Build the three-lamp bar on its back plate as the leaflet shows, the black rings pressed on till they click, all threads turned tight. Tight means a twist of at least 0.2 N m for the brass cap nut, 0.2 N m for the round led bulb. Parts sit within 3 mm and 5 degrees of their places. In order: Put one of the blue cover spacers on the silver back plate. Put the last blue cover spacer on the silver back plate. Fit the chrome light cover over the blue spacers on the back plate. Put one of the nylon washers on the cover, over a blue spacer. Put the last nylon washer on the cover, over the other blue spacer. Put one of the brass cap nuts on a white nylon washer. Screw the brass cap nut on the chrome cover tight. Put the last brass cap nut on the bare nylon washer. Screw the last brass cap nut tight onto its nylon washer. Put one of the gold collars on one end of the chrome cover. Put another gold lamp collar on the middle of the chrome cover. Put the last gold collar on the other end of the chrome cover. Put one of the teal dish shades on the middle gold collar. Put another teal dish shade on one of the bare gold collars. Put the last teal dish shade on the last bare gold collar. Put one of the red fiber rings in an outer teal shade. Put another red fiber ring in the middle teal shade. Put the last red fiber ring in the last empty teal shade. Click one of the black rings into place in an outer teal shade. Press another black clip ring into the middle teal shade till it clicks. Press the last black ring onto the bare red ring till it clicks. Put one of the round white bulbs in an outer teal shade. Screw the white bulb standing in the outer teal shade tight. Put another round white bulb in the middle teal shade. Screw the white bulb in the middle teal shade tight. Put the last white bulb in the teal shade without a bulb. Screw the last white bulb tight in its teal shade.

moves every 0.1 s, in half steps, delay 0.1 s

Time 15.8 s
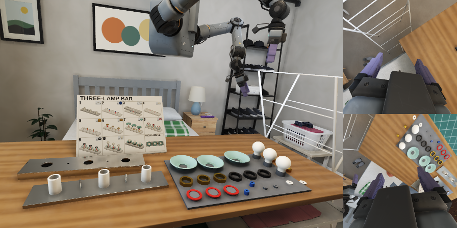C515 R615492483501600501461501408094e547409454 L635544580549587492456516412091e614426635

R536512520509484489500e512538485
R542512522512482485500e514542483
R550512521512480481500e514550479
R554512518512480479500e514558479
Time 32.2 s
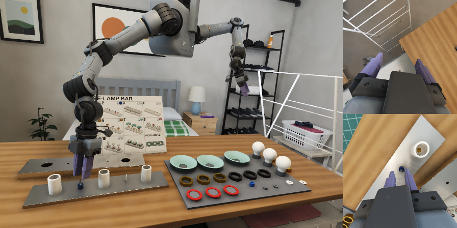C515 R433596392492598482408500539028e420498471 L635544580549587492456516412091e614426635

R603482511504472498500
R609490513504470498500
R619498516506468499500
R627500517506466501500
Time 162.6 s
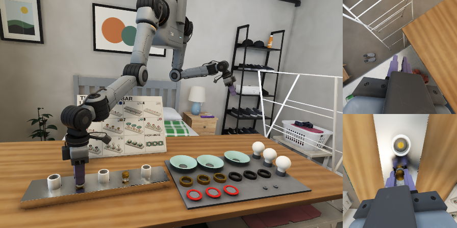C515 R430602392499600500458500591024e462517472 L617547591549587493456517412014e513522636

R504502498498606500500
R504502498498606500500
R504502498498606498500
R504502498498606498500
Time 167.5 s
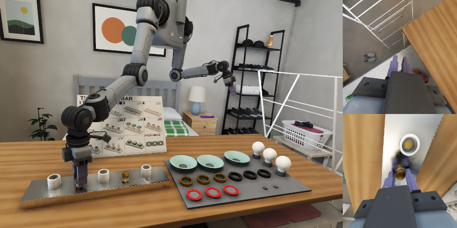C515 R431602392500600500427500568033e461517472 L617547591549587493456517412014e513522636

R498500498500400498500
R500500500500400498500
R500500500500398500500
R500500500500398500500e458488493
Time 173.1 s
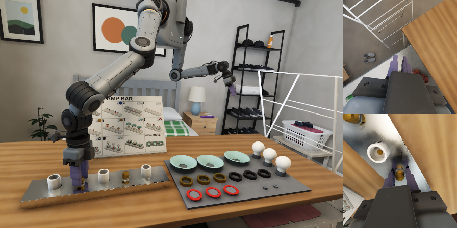C515 R431603392500600500491500400033e472494440 L617547591549587493456517412014e513522636

R500500500500398498500
R500502502500398500500
R500502500498398500500
R500500500498398500500
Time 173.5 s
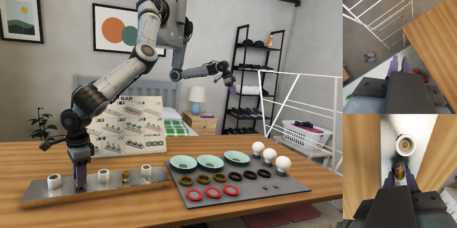C515 R431603392500600501569501427033e472500445 L617547591549587493456517412014e513523636

R500500500500398500500
R500500500500398500500
R498500500500396500500
R500502500500396500500
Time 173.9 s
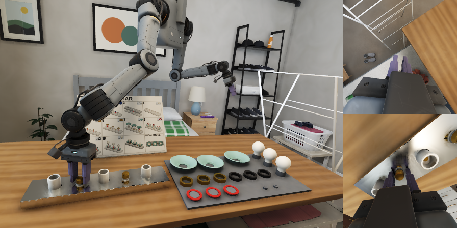C515 R431603392500600500599500487033e472505451 L617547591549587493456517412014e513523636

R500502500500398500500e487530543
R500500500498400498500
R500500500500398498500
R500500498500398500500
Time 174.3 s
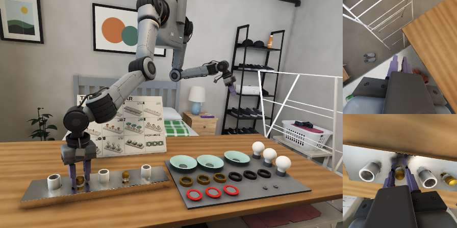C515 R431603392500600500572500569033e470512460 L617547591549587493456517412014e513522636

R500500500498398500500
R500500502498398498500
R500500500500400498500
R498500498500398500500
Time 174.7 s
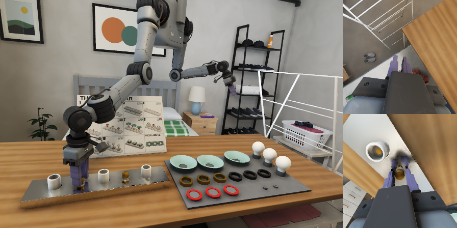C515 R431603392500600500512500599033e465516468 L617547591549587493456517412014e513522636

R498500500498398500500
R500500500498398498500
R500500500500398498500
R500500500500400500500
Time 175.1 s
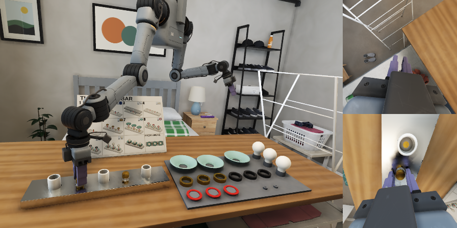C515 R431603392500600500438500579033e460517473 L617547591549587493456517412014e513522636

R500500500500406500500
R500500500500442500500
R500500498500480498500
hold
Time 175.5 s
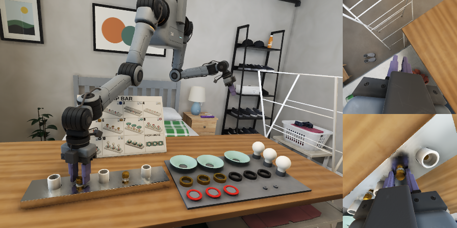C515 R431603392499600500401499516033e455517474 L617547591549587493456517412014e513522636

hold
R500500500500502500489
hold
hold
hold
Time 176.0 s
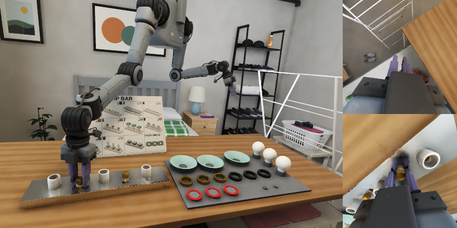C515 R431603392500600500401500515033e455517473 L617547591549587493456517412014e513522636

hold
R502500500
R502500500500500500496
hold
R502500500500508500500
R502500500500544500500
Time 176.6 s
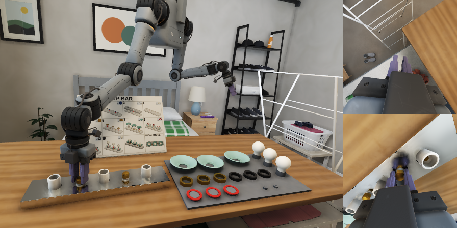C515 R430603392500600500401500515024e455517473 L617547591549587493456517412014e513522636

R502500500500582500500
R502500500500600500500
R502500500500604500500
R502500500500604500500
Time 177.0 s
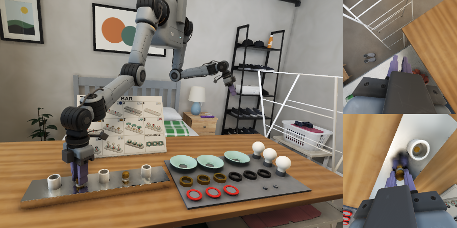C515 R430603392500600500422500562024e459517473 L617547591549587493456517412014e513522636

R502500500500604500500
R502500500500604500500
R502500500498604500500e523492478
R502500498498604500500
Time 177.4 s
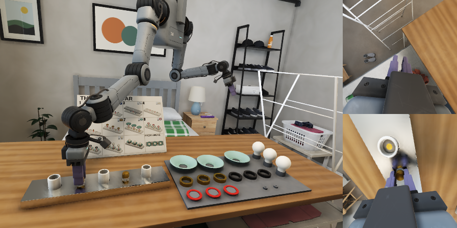C515 R430603392500600500479500598024e465516468 L617547591549587493456517412014e513522636

R502500498500604500500
R502500498500606500500
R502500498498604500500
R502500498498604500500
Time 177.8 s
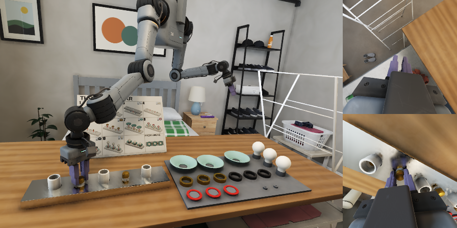C515 R430603392499600500554500584024e469512461 L617547591549587493456517412014e513522636

R502500498500604500500
R502500498500604500500
R502500498498604500500
R500500498498604500500
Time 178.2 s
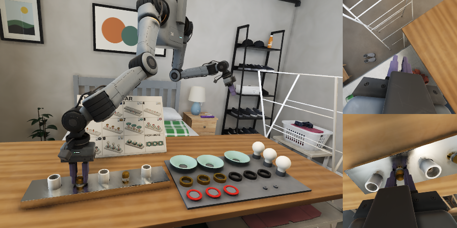C515 R430603392499600501599501512024e472506453 L617547591549587493456517412014e513522636

R500500498500604500500e501476472
R500500498500604500500
R500500498500604500500
R500500498498604500500
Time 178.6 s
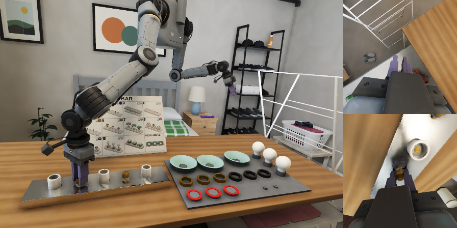C515 R431603392500600501578501438024e473501446 L617547591549587493456517412014e513523636

R500500498498604500500
R500500498500604500500
R500500498500596500500
R500498500500560500500
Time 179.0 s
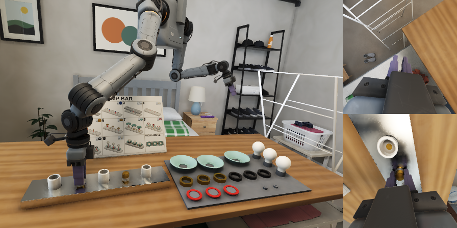C515 R431603392500600500512500401024e472495441 L617547591549587493456517412014e513523636

R500498500500522500500
hold
hold
hold
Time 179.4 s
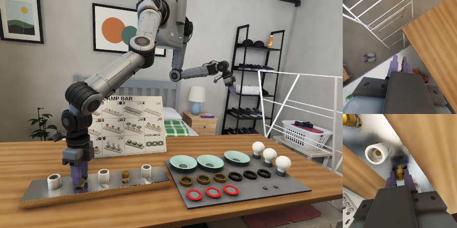C515 R431603392500600500485500401024e472493439 L617547591549587493456517412014e513523636

R500498500500500500510
R500498500500500500509
hold
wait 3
R500502500500494498500
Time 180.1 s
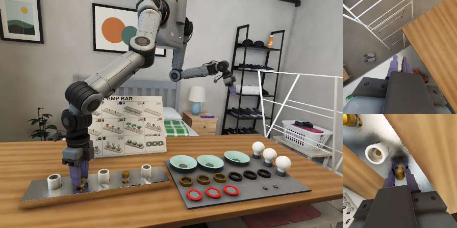C515 R430603392500600500485500401033e472493439 L617547591549587493456517412014e513523636

R500500500500458498500
R500500500500418500500
R502502500500400500500
R500502500500396500500e505528529
